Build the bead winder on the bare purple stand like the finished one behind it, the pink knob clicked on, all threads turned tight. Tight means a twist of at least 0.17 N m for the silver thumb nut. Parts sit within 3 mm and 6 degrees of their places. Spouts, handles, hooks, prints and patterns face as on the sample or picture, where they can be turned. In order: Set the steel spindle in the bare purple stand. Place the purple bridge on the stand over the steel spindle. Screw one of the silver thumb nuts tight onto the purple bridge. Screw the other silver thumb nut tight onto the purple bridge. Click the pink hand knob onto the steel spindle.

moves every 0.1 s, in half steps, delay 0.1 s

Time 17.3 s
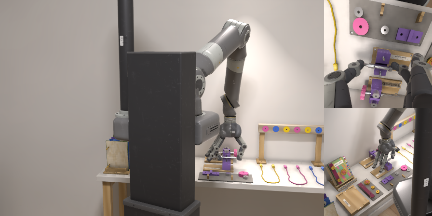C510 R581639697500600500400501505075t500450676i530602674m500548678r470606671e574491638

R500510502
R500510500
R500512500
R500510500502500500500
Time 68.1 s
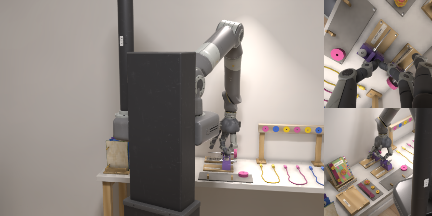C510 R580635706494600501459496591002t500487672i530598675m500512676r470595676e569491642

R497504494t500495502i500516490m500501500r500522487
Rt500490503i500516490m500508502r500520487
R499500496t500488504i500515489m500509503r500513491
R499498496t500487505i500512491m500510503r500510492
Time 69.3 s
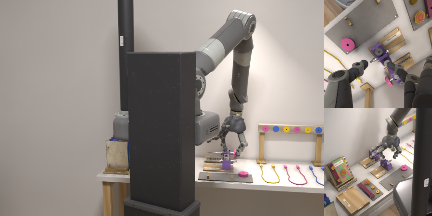C510 R585630693493598518425483564052t500461676i530625657m500536679r470625657e580481624

R525508439525450490500t500501500
R523510440524450488500
R522514444524450486500
R522520446524450484500
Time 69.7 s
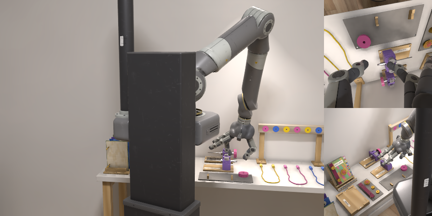C510 R590632680492594533405483526051t500461676i530625657m500536679r470625657e592482607

R520530448525450482500
R517540455525452480500
R513540468521460480500
R507536483514474486500
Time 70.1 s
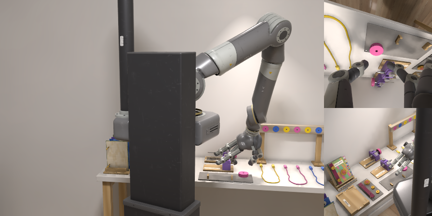C510 R594640670491588548401498485051t500461676i530625657m500536679r470625657e601490595

R501524494507488493500
R500510498
R502502498500500500500
hold
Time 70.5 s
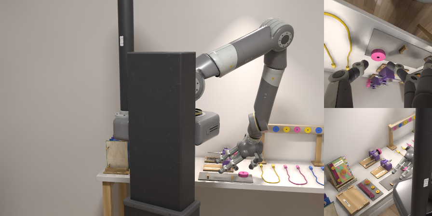C510 R594643670491587549402500482051t500461676i530625657m500536679r470625657e602493595

hold
R498508502
R498518502
R500524502
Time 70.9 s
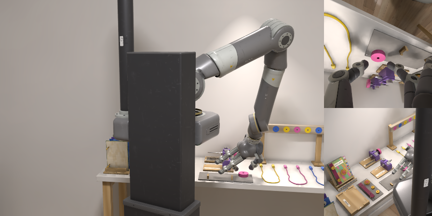C510 R594645670491587549402500482051t500461676i530625657m500536679r470625657e603494597

R500526502
R498520500
R500512500t500504500m500495500
Rt500505500m500494500
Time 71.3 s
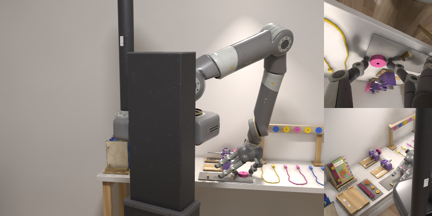C510 R594649670491587549402500482050t500462676i530625657m500535679r470625657e603497599

R500502500t500505500m500494500
Rt500505500m500494500
R498502500t500505500m500494500
Rt500501500m500498499
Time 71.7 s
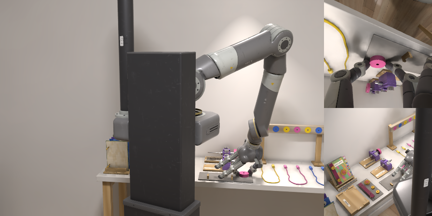C510 R594649671491587549402500482040t500466676i530625657m500529679r470625657e603497600

Rt500508498i500498502m500488496r500498502
Rt500515495i500494505m500477491r500495505
Rt500520493i500491508m500470488r500491508
R500498498i500492507m500472489r500491507
